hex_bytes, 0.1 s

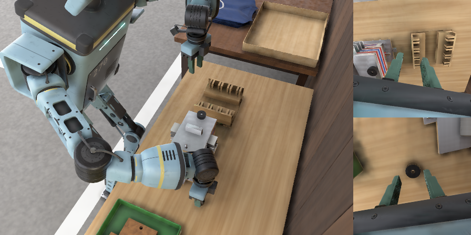R 62 954 449, -1 100 -1, 41 1 91, 46. L 56 732 861, 1 100 0, 66 0 75, 36. Base. Camera 1005, -2 77 64, 100 2 0

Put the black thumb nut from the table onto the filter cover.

80480587480080080094D800800800800800800AD3800800800
